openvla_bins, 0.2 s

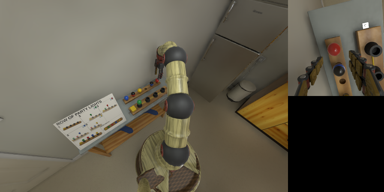R 144 -217 1089, -1 57 82, 44 74 -51, 64. Camera 923, 0 -56 -83

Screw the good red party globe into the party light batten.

131 128 137 128 116 108 125
